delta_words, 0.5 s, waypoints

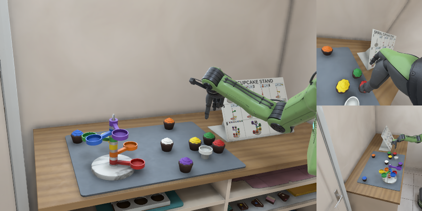R 250 474 1281, -4 99 15, 50 -11 86, 50, tips 15 2 124, 15 91 125, 6 43 74, -10 40 66. Base. Camera 671, 2 34 94, 100 -5 0

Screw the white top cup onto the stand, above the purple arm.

R left 16 down 124 near 63 tipnear 8 ccw 14 tipright 4 close 1t500500500i500500500m500500500r500500500 B500500500
